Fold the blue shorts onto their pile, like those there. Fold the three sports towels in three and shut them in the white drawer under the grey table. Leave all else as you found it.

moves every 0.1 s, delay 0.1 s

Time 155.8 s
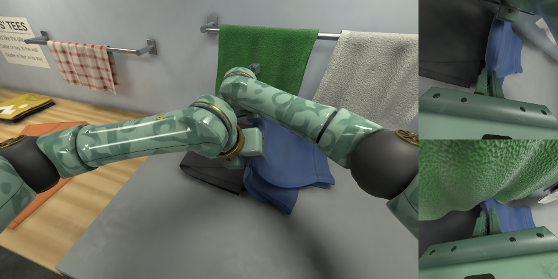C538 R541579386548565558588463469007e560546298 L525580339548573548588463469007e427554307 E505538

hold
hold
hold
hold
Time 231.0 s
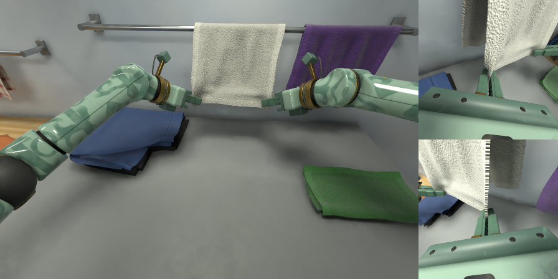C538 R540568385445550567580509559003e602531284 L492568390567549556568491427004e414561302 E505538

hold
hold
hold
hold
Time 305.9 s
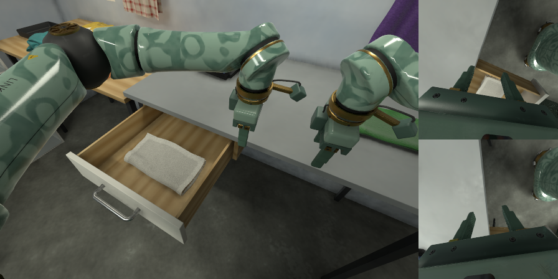C546 R561587325505599513462514408060e605532262 L523587340505599513463514408060e448532328 E522546

B506494498
B507492497
B509491497
B510489496
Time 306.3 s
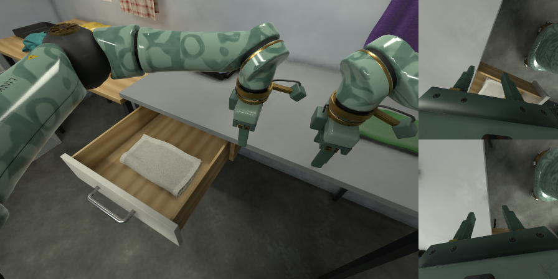C546 R561587325505599513462514408060e605532262 L523587340505599513463514408060e448532328 E522546

B512487495
B513485495
B515484494
B516482493
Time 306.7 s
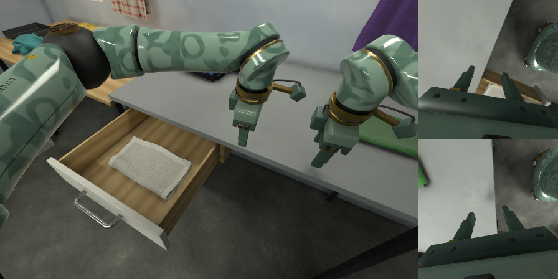C546 R561587325505599513462514408060e605532262 L523587340505599513463514408060e448532328 E522546

B517481493
B519480493
B520479492
L500500500 B520478492
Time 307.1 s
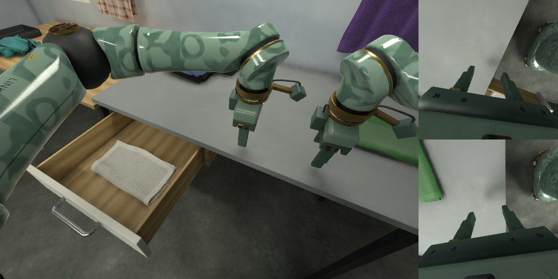C546 R561587325505599513462514408060e604532262 L523587340505599513463514408060e446532327 E522546

B520478492
B521477491
B521476491
B522476491
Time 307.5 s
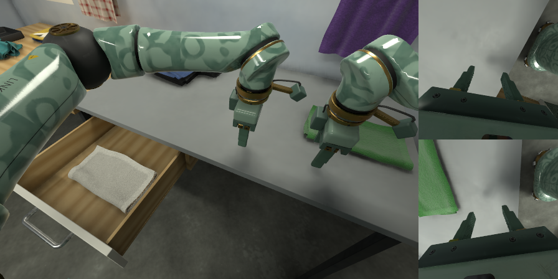C546 R561587325505599513462514408060e604532262 L523587340505599513463514408060e446532327 E522546

B522476491
B522476491
B521477491
B522477491
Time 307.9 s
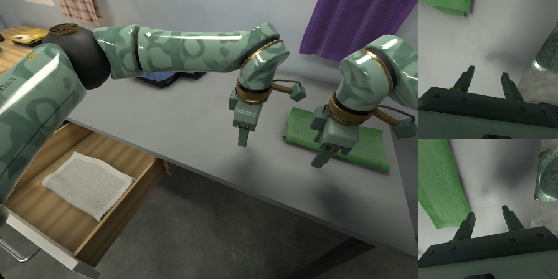C546 R561587325505599513462514408060e604532262 L523587340505599513463514408060e446532327 E522546

B521477492
B520478492
B519479492
B519480492
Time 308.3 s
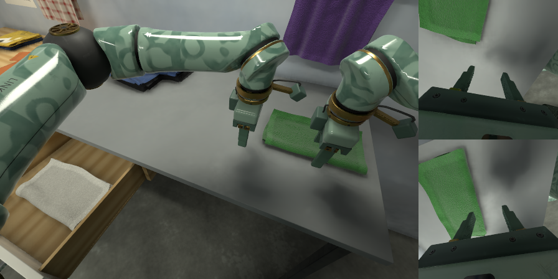C546 R561587325505599513462514408060e604532262 L523587340505599513463514408060e446532327 E522546

B517481493
B516483494
B514484494
B513485495
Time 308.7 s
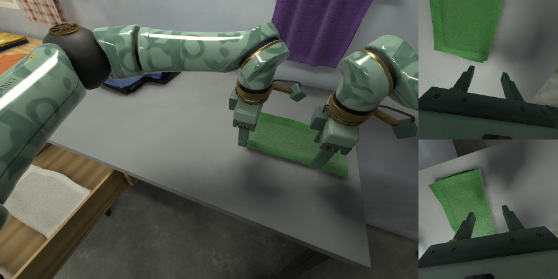C546 R561587325505599513462514408060e604532262 L523587340505599513463514408060e447532327 E522546

B512487495
B511489496
B508491496
B507493497
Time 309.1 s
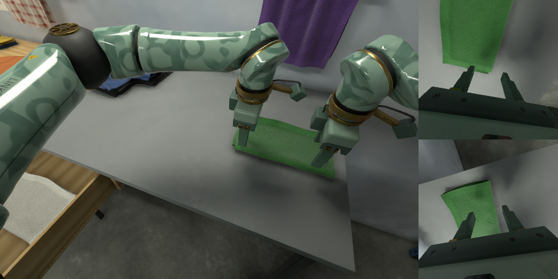C546 R561587325505599513462514408060e604532262 L523587340505599513463514408060e447532327 E522546

B505495498
B503496499
hold
hold
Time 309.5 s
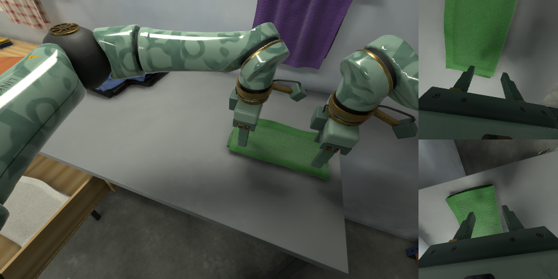C546 R561587325505599513462514408060e605532262 L523587340505599513463514408060e448532328 E522546

hold
hold
hold
hold
R502509501 L502509501
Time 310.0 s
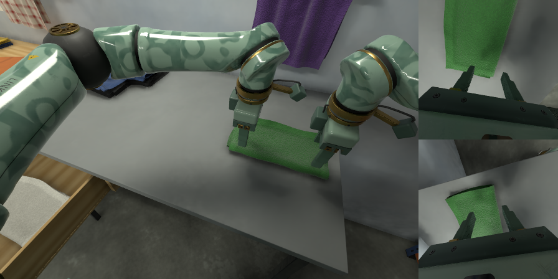C546 R561587325505599513462514408060e605532262 L523587340505599513463514408060e448532328 E522546

R504520503 L504520503
R506526504 L505526503
R505524504 L505523503
R503517502 L503517502
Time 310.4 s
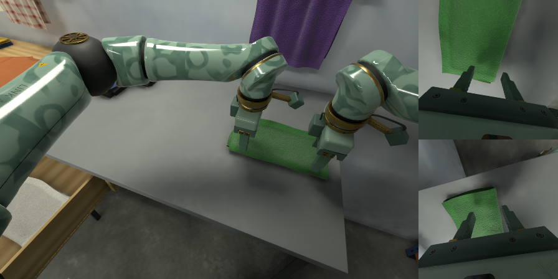C546 R563593326505599513462514408060e605536262 L525593341505599513463514408060e449536328 E522546

R501511500 L501511500
R500507499 L500507499
R499506499 L499506499
R499506500 L499507500
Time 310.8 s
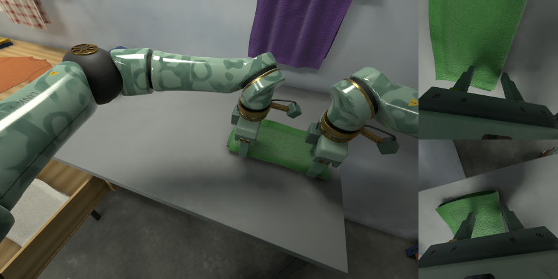C546 R564599327505599513462514408060e605540262 L526599342505599513463514408060e451539328 E522546

R500506500 L500507500
R500506500 L500506500
R500506499 L500505500
R500504499 L500504500
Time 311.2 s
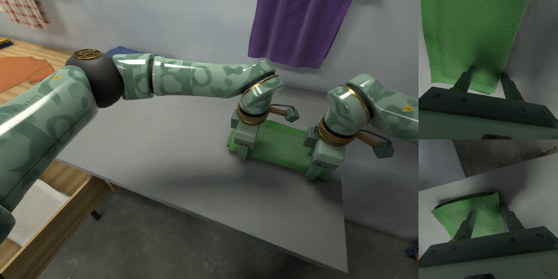C546 R563602327505599513462514408060e605541263 L526602342505599513463514408060e451541328 E522546

hold
R500502500 L500503500500501500500
hold
hold
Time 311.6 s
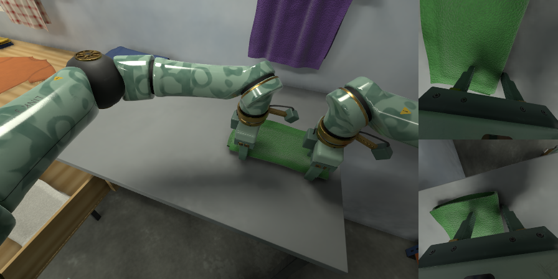C546 R564603327505599513462514408060e605542263 L526602342505599513462514408060e451541328 E522546

R500502500500500500460 L500503500500500500460
R501503501500500500460 L500504501500500500460
R501503502500500500460 L500504502500500500460
R501503501499500500490 L500504501499500501490
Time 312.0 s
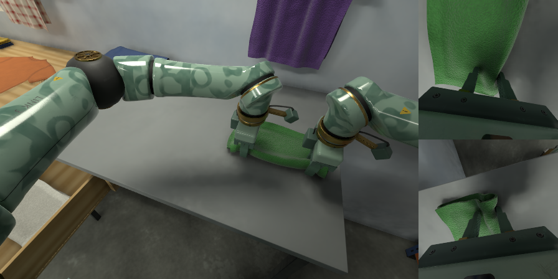C546 R564603328505599514462515409023e605542263 L526603343506599513462515408026e451542328 E522546

R501504502499500500492 L500505502499500501490
R502505503499500500492 L501505503500500500490
R502505504499500500493 L501505504500500500492
R502505504499500500493 L501505505499500501492
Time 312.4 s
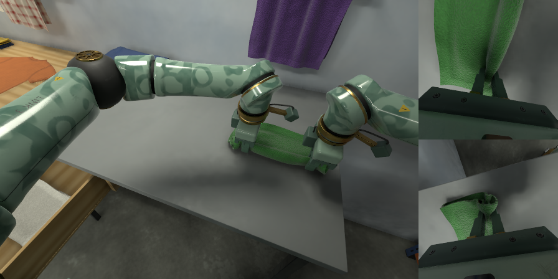C546 R564602329505599514463515408015e605542264 L526602344506599513462514408016e451542328 E522546

R503505505499500500493 L501505505499500501492
R503505505 L501505505
R503505505 L501505505
R503505504 L501506505
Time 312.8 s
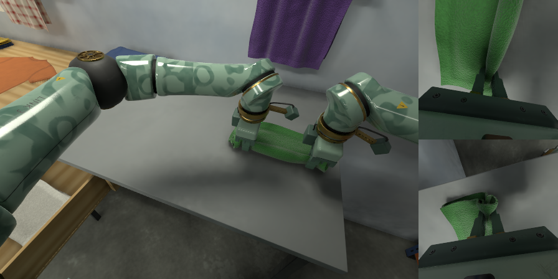C545 R565602330505599513463514408014e604542264 L527602345506599513463514408016e452542328 E522546

hold
hold
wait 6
R501500501501500499500 L500500501500500500500
R501494501502500499500 L500494501501500500500
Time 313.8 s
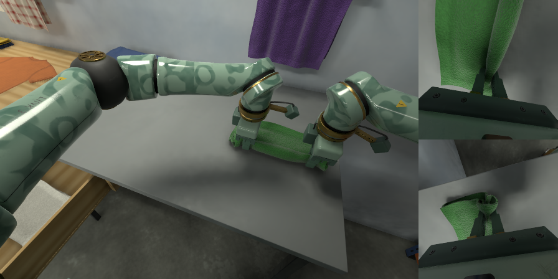C545 R565602331505599513463514408014e604542265 L527602346506599513462515408016e453542328 E522546

R501490501502501499500 L500490501502500500500
R501485500502501499500 L500486500503500499500
R499479497504500498500 L499480497504500498500
R498474493505500498500 L497474494505500498500
